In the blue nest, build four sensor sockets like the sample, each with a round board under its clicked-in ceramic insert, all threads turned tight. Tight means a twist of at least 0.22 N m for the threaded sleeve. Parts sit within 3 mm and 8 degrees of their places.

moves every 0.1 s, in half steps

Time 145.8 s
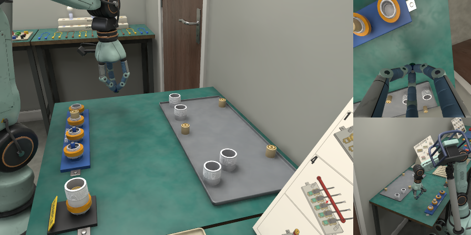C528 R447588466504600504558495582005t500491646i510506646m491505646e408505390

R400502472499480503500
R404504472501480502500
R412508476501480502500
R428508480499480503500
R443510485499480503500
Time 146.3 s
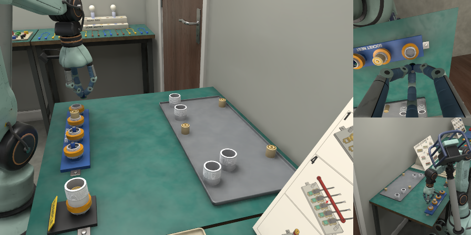C528 R424590459503600505541494591005t500491646i510506646m491505646e408508373

R462510489499480503500
R476510492499480503500i488494493m511495494
R487510499500484500500
R494508500500488500500
R500506500
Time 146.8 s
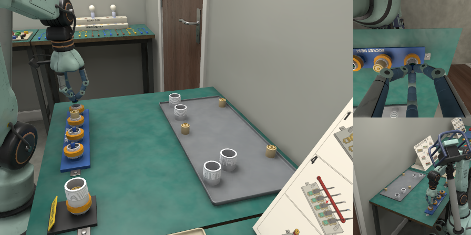C528 R419592457502600505526495596005t500491646i510506646m491505646e410509371

hold
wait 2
R498502501
R498506501499498503500
R498514501
R500518500
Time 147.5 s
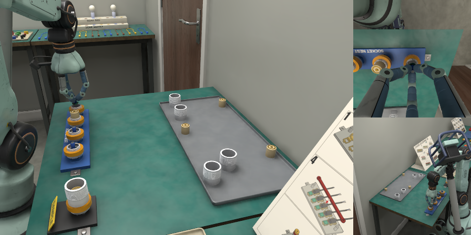C528 R418594458501600504526496597005t500491646i510506646m491505646e409508372

R500516500
R500512500
R500510500
R500508500
hold
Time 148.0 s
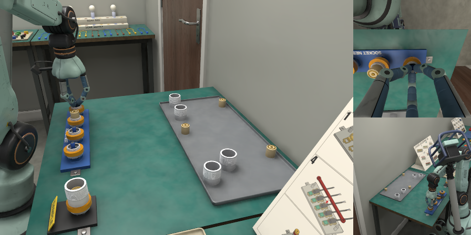C528 R418598458501600504526496597005t500491646i510506646m491505646e409508373

R500504500
hold
hold
hold
R500498500t500505498i493496496m507497497
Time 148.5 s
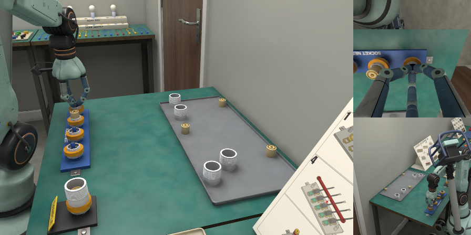C528 R418598458501600504526496597005t500491646i510506646m491505646e409508373

Rt500501500i499499500m501499500
R500498500t500498500i502501500m499501500
R500496500t500496500i503502500m497502500
R500488500t500491499i507504499m493504499
R506478500500502500500t500484500i514508500m486508500
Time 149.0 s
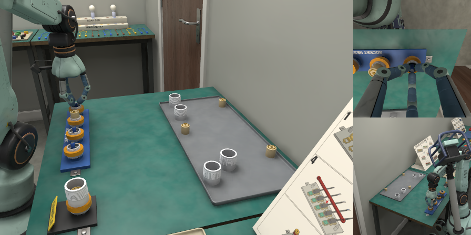C528 R419596457501600504526496596016t500484646i515509646m486508646e409508373

R529476504500506500500i511506500m488507500
R555480511500510500500i507504501
R579484517500516500500m497502500
R596488517499520498500
R607490517499522498500
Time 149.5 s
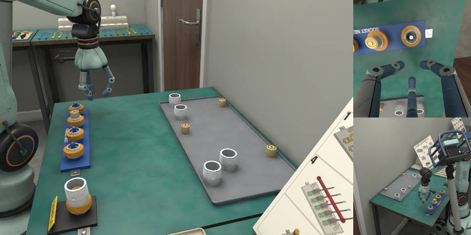C528 R438591461501600504539496592039t500473646i524514647m476514646e405506380

R608492519499522498500
R608496519499522498500
R608498519499520498500
R608498519501520497500
R608498519501522497500
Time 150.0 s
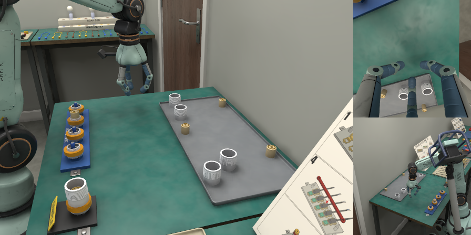C528 R468590466501600504557496582039t500473646i524514647m476514646e411505398

R610500519499522498500
R610502519499522496500
R608502519500522496500
R608502521501522497500
R608504521499520498500
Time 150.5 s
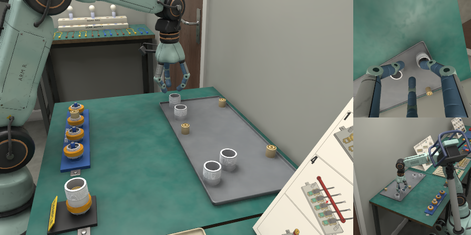C528 R498590471502600503572496569039t500473646i524514647m476514646e428512414

R608506521499520498500
R608508519501522497500
R608508519501522497500
R601510519501522497500
R592512519499520498500
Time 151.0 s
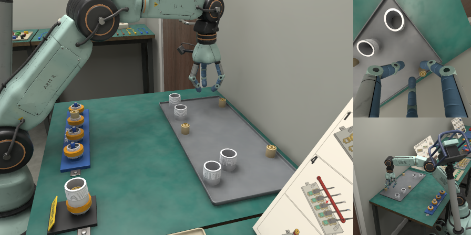C528 R526592476503600502585496553039t500473646i524514647m476514646e449529427

R578512513499520498500
R562514511501522497500
R541512508501522497500
R526512505499520498500
R514510503499516498500
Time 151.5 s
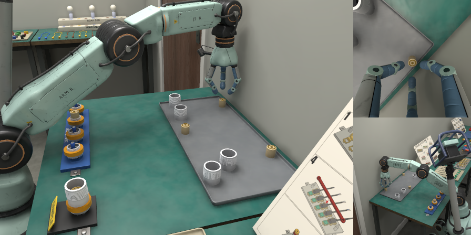C528 R539595478504600501593496535039t500473646i524514647m476514646e462546434

R505508502501512497500
R501506502501508497500
hold
hold
hold
R497510499
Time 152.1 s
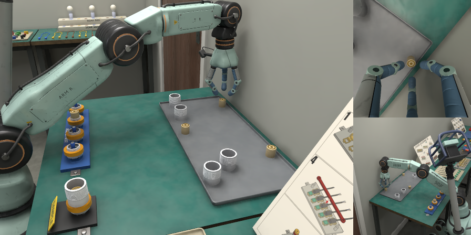C528 R540596478506600502595494531039t500473646i524514647m476514646e462546434

R497520499
R499526498
R500530500
R500526500
R500518500
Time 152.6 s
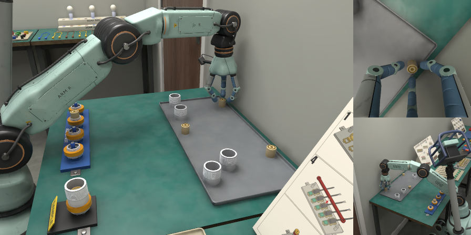C528 R539603478506600501595494531039t500473646i524514647m476514646e461544433

R500510500
R500506500
hold
hold
hold
Rt500505500i496497500m504498500
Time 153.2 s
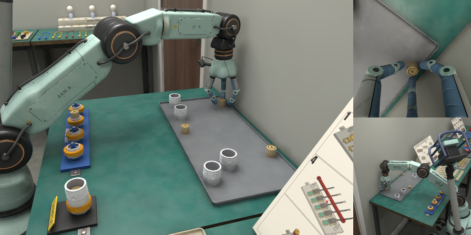C528 R539605478506600502595494531039t500473646i524514647m476514646e461544433

hold
Rt500505500i495497500m504498500
Rt500505500i495497500m504498500
Rt500505500i495498500m504498500
Rt500505500i495497500m504498500
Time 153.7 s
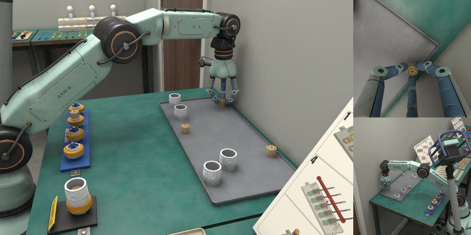C528 R539605478506600502595494531024t500481647i517510647m482511647e461544433

Rt500505500i495497500m504497500
Rt500501500i499499499m500499500
Rt500509496i488493493m511493494
R500502500t500517490i478487485m522488486
Rt500523486i471483479m528484480
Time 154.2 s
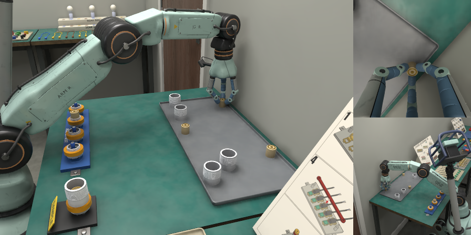C528 R539605478506600502595494531019t500484646i515509646m484509646e461544433

Ri473484480
R500496500t500516492i479487487m521488488
R500490500t500514493i480488488m520489489
R496478500500498500500
R487464499501492502500
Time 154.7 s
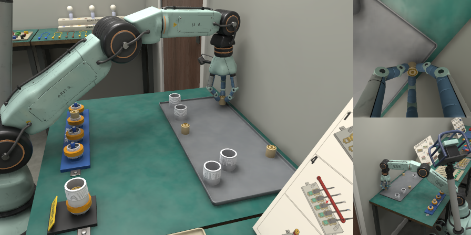C528 R539601478505600502594494532019t500484646i515509646m484509646e461544433

R468456495501488502500
R445456491498484501500
R424458486498482501500
R408466483500480500500t500515492i479487487m522489487
R401472482500480500500t500518490i477486484m525488484
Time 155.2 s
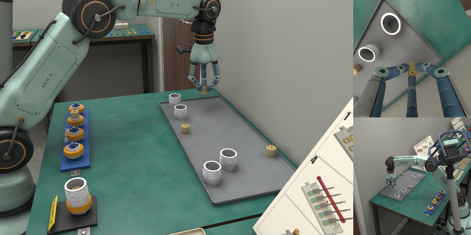C528 R520591475505600502588494548019t500484646i515509646m484509646e447527426

R397476481501480502500t500520489i474484482m527486482
R397482483499480503500t500521488i473484481m528485481
R397486483499482503500
R395486482501482502500m528486481
R397488483501480502500
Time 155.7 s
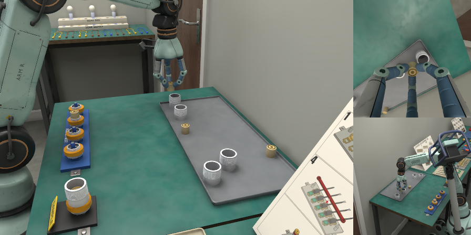C528 R491586470505600504577494563018t500484646i515509646m484509646e426511412

R397490483499480503500
R397492483499480503500
R395494482499480503500
R395496482501480502500
R395498482501482502500
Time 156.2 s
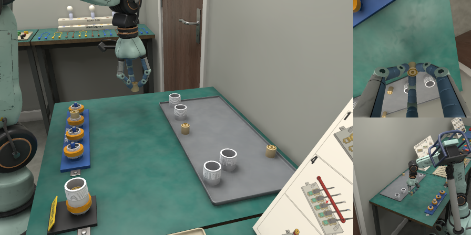C528 R462585465504600504564494577018t500484646i515509646m484509646e410505396

R395498482499482503500
R397500483499480503500
R397502483501480502500
R397502483501480502500
R403504485499480503500
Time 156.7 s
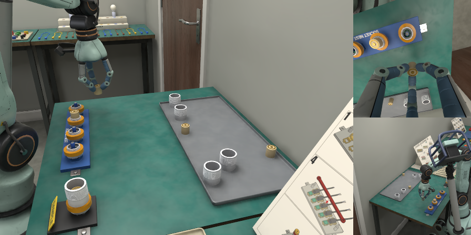C528 R434585460504600505548494587018t500484646i515509646m484509646e404506377

R419508488499480503500
R434510491501480502500
R450510491501482502500
R466510494499482503500
R480510499499482503500t500518490i475486484m525487484
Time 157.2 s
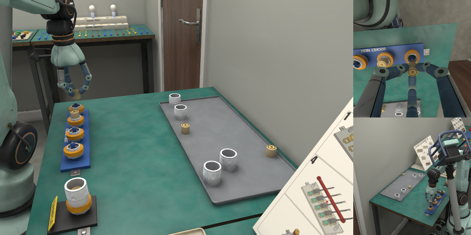C528 R419588457502600505532494595018t500484646i515509646m484509646e409509369

R492510501501486502500t500514493i480489488m521490488
R498506501500492500500
R500502500500496500500
R500502500
hold
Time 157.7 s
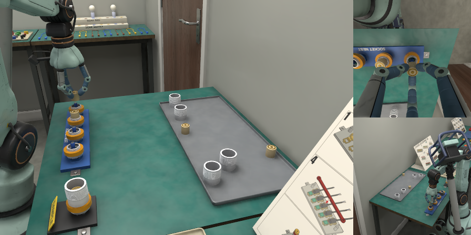C528 R419590457502600506526494596019t500484646i515509646m484509646e409509369

hold
hold
R498504501498500501500
R496508501496500501500
R498516501
R500524500
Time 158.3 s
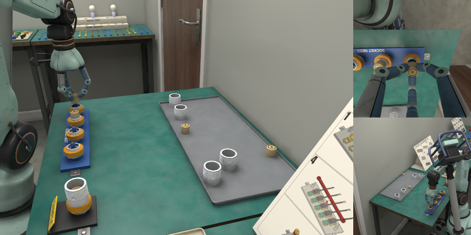C528 R418593457501600504526496596019t500484646i515509646m484509646e410509371

R500522500
R500514500
R500510500
R500510500
R500508500
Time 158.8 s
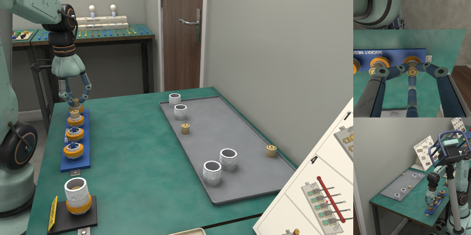C528 R418596458501600504526496596019t500484646i515509646m484509646e409508373

R500504500
R500502500
Rt500515492i479488487m522490487
Rt500518491i476486485m525489485
Rt500520489i474485482m527487482
Rt500521488i472484481m528486481
R500504500
R500508500
R500510500
R500512500
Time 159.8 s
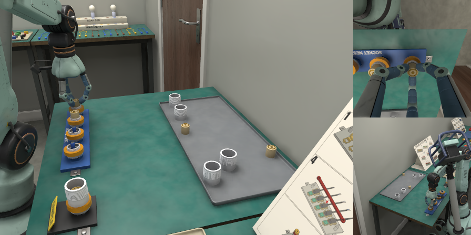C528 R418597458501600504526496596018t500485645i515509646m485510645e409508373

R500516500
R500518500
Ri472484480m526484482
R500514500
R500510500
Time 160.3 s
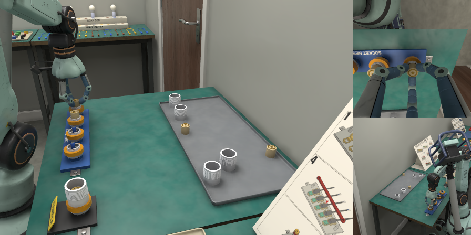C528 R418597458501600504526495596018t500485645i515509646m485509645e409508373

R500504500
R500498500
R500494500
R500494500t500518490i475486484m524486485
R500494500t500514493i480488488m520489489
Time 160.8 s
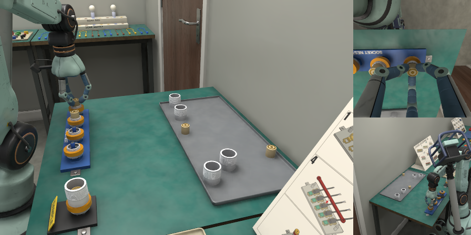C528 R418596457501600504526496596018t500484645i515509646m484509646e409508373

hold
hold
hold
R500502500
R500504500
R500506500
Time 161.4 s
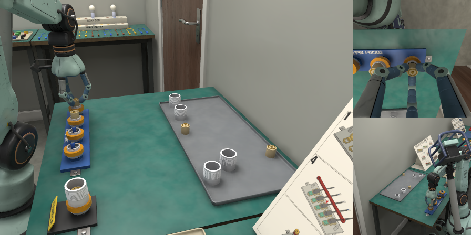C528 R418596458501600504526496596019t500484646i515509646m484509646e409508373

R500506500
hold
Rt500516492i479487487m522489487
Rt500518490i477486484m524487484
Rt500520488i474484482m527486482
Rt500516492i479487487m522488487
Rt500506498i492495497m508496497
R500500500t500499500i501501500m499500500
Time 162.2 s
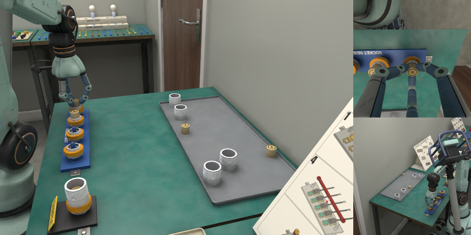C528 R418597458501600504526496596019t500483646i515509646m484509646e409508373

R500498500t500497500i503502500m497502500
R500496500t500495500i504502500m496502500
R500488500t500490500i508504500m492505500
R504480499i506503500m494503500
R518472496t500495500m497502500
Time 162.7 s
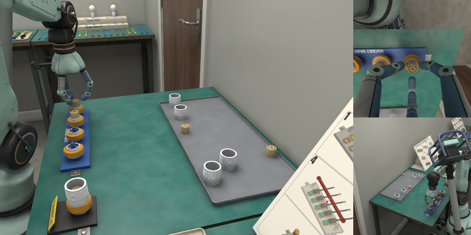C528 R419593457501600504526496596038t500473646i523513646m476513646e409508372

R539466490
R566472482
R587482476
R597490474
R599496473497500499500
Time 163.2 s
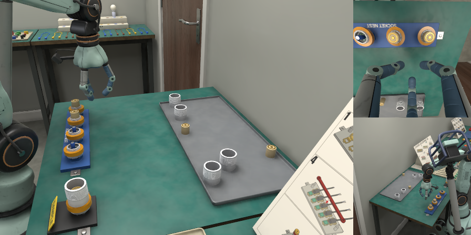C528 R440588451500600504526496596039t500473646i524514646m476514646e399507374

R600498471
R600500471
R600504471
R601506473
R603508472497500499500
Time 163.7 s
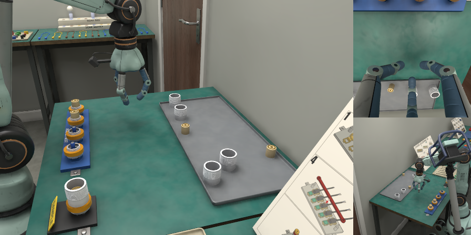C528 R468588443500600503526497596039t500473646i524514646m476514646e399504390

R600508471
R600510471
R598512471
R595516475
R587518476497500497500
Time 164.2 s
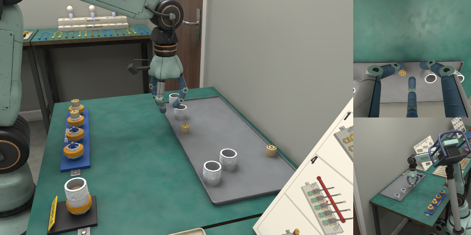C528 R494591435499600502526498597039t500473646i524514646m476514646e415506402

R571518479
R555518486
R537516490
R523516493498500501500
R512512498
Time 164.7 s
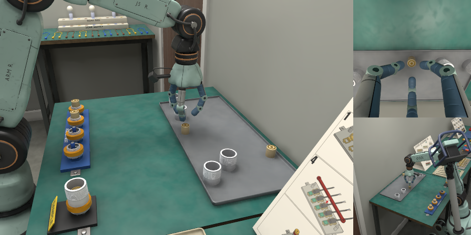C528 R506595432499600500526500597039t500473646i524514646m476514646e426510406

R504510500
R500506500499500498500
hold
hold
hold
R499508498
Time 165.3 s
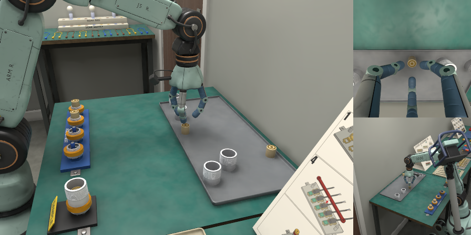C528 R506596432500600500526500597039t500473646i524514646m477514646e426510406

R499518496
R499528498
R500532500
R500528500
R500518500
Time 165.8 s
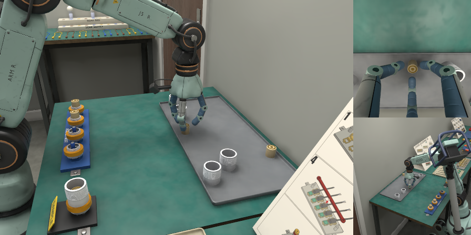C528 R506603432500600500526500597039t500473646i524514646m477514646e428511407

R500512500
hold
R500502500
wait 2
Rt500504500i496498500m503498500
hold
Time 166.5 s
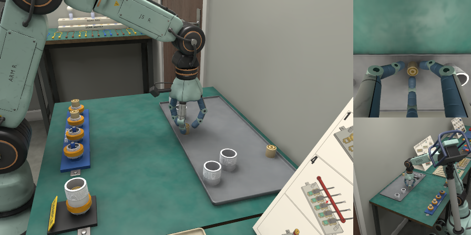C528 R506605432500600500526500597035t500475646i522513646m478513646e429511407

Rt500504500i496498500m503498500
Rt500504500i496497500m503498500
Rt500504500i496497500m503498500
Rt500504500i496497500m503498500
Rt500504500i496498500m503498500
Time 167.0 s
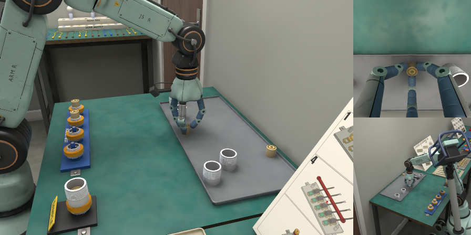C528 R506605432500600500526500597023t500481646i516509647m482510646e429511407

Rt500504500i496498500m503498500
Rt500499500i499500500m500501500
Rt500508496i489493494m511494495
Rt500516491i479487486m521488487
Rt500523488i472484480m528484481
R500498500t500521488
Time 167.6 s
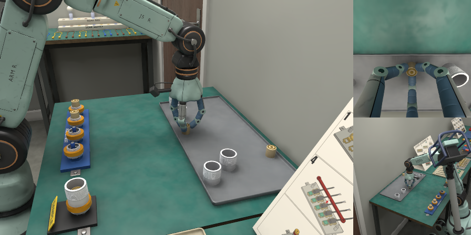C528 R506605432500600500526500597018t500483645i514507646m484509645e429511407

R500490500m526484482
R496476500
R489462498
R473452495
R450446491
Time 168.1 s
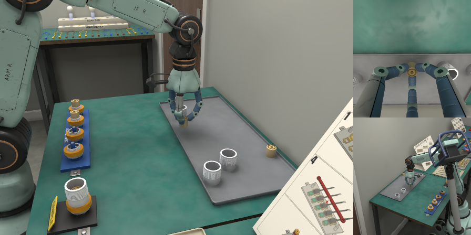C528 R503597431500600500526500597018t500483645i514508646m484510645e424509405

R424450486
R408460483
R397468481
R394474480
R392482481
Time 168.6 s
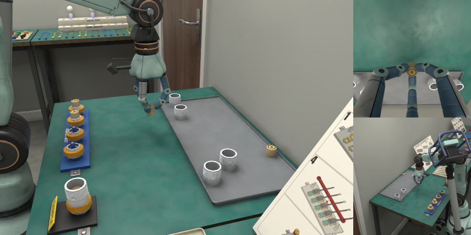C528 R478587427501600500526500597018t500483645i514508646m484510645e398504396

R390488480
R392492479
R392494481t500520489i474486482m525483482
R395498482
R399504481
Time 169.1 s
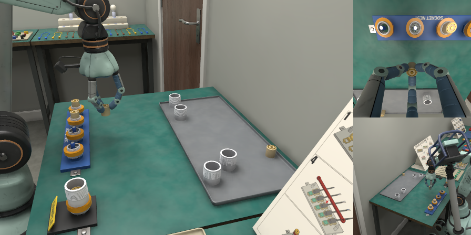C528 R448585421501600500526499597018t500483645i514508646m484509645e372508379

R413508484
R431510487
R450512491
R466514496
R482514498
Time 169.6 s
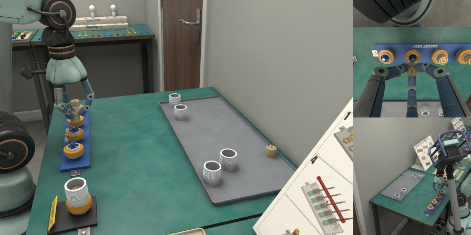C528 R431588418501600500526499597018t500483645i514508646m484509645e365515362

R491512499
R496508500
hold
hold
hold
R499504503
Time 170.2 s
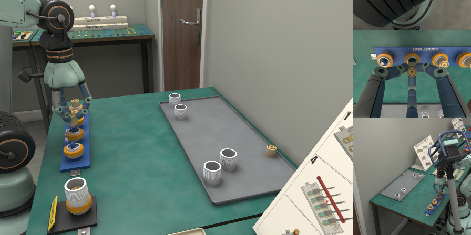C528 R429589418500600500526500597018t500483645i514508646m484509645e365516361

R499510503
R499518503
R498524501
R500522500m525482482
R500516500
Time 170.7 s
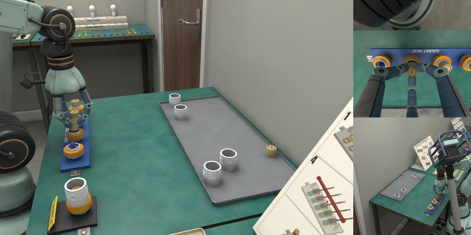C528 R429594418500600500526500597018t500483645i514508646m484509645e365515361

R500510500
R500508500
R500508500
R500506500
hold
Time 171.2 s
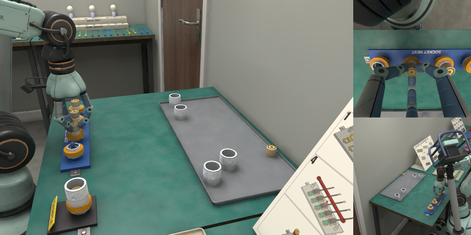C528 R429597418500600500526500597018t500483645i513508645m484509645e366515362

hold
R500506500
R500508500
R500510500
R499514498
R499516498
